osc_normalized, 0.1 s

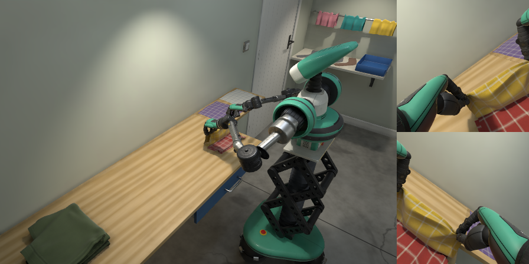R 485 30 965, 28 10 -96, 96 5 28, 0, tips 16 38 124, 22 50 126, 8 50 125, -12 46 121, -28 49 110. L 487 233 965, 27 -10 -96, -96 6 -28, 0, tips 12 -48 122, 21 -43 123, 4 -55 125, -13 -47 122, -27 -49 110. Base. Camera -337 1403 1924, 51 -65 -56, -78 -62 1

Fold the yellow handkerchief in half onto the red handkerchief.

[-0.024, 0.001, -0.027, -0.002, -0.024, -0.001, 1.00, 0.000, 0.000, 0.000, 0.000, 0.000, 0.000, 0.000, 0.000, 0.000, 0.000, 0.000, 0.000, 0.000, 0.000, 0.000, -0.025, -0.001, -0.026, -0.001, -0.025, -0.001, 1.00, 0.000, 0.000, 0.000, 0.000, 0.000, 0.000, 0.000, 0.000, 0.000, 0.000, 0.000, 0.000, 0.000, 0.000, 0.000, 0.000, 0.000, 0.000]
